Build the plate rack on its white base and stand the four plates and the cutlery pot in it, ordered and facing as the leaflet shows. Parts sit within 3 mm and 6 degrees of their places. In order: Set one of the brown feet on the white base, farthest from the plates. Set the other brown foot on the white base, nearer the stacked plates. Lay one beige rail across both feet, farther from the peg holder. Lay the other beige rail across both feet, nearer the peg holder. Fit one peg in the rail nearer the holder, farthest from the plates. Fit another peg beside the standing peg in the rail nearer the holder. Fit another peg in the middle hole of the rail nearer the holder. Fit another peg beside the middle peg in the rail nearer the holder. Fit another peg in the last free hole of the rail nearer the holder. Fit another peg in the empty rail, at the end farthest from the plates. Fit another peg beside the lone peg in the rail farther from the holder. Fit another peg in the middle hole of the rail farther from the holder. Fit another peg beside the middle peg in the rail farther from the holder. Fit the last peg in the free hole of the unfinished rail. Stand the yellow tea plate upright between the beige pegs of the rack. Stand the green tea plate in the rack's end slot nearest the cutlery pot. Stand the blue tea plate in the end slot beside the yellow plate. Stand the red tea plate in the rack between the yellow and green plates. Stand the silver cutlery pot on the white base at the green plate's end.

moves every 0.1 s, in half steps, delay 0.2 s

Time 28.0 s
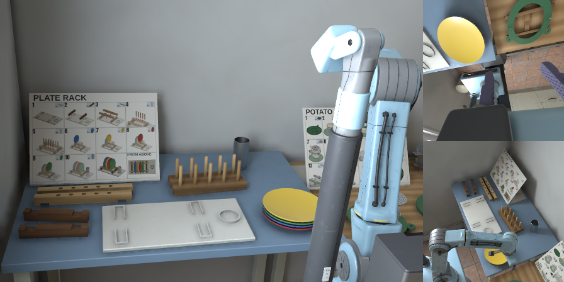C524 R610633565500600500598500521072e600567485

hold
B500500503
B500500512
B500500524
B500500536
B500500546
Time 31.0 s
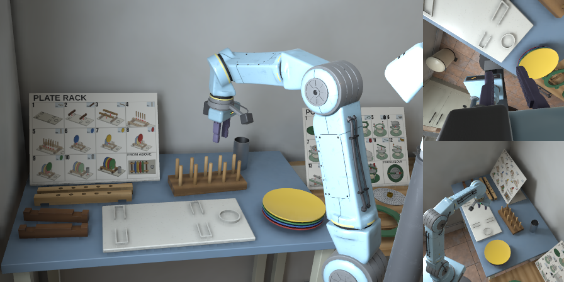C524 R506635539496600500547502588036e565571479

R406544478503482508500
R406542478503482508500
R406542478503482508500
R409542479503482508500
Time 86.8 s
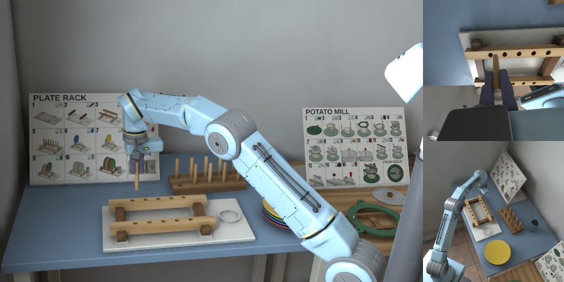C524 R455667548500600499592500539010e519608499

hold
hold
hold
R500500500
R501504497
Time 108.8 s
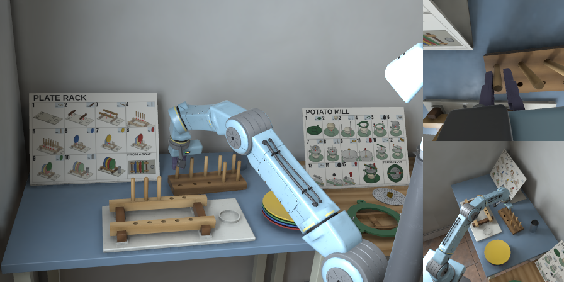C524 R483684599491597522592500539011e533614522

hold
R498496501
R498480501
R501460497
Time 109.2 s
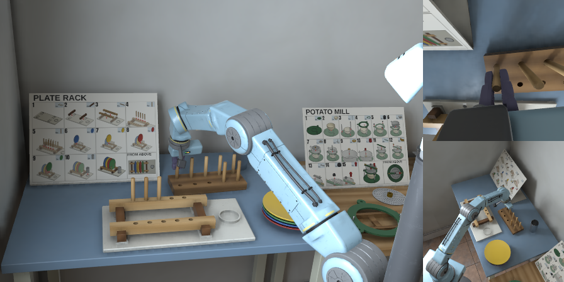C524 R483684599491597522592500539010e533615522

R501444483
R501440467
R498454440
R498472417
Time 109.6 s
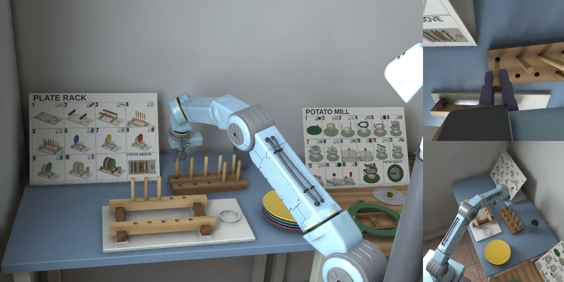C524 R483672594491597522592500539010e534608518

R498478405
R499480407
R499480407
R499480407
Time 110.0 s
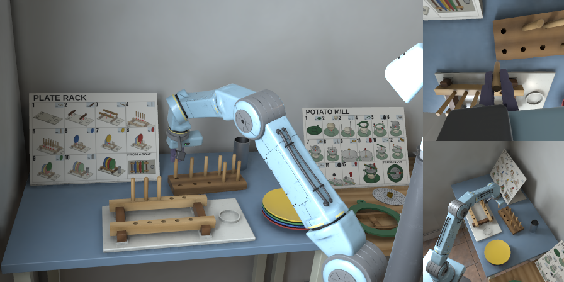C524 R483668576491597522592500539010e537594503

R498490409
R499506423
R499524449
R500532477
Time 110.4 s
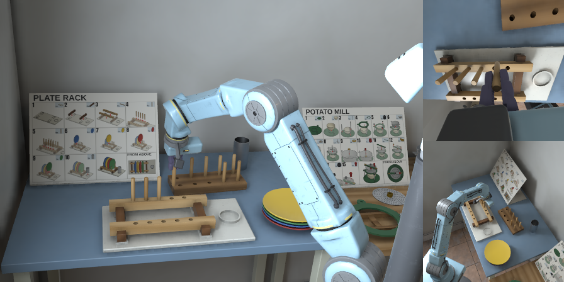C524 R483666555491597522592500539010e540585490

R499524494
hold
hold
hold
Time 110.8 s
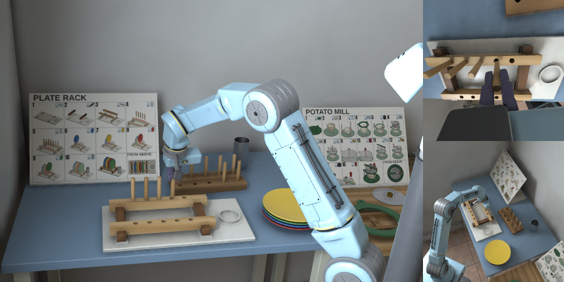C524 R483670553491597522592500539010e540585489

R499502503
R498506504
R496510505
R496510505498500501500
R498510504
R501510502
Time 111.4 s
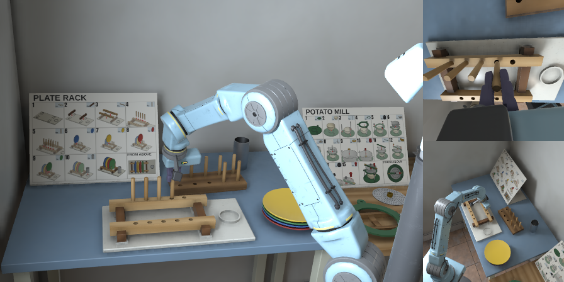C524 R483672554491597522592500539010e539586490

R500510500
R500514500
R502512499
R502510499
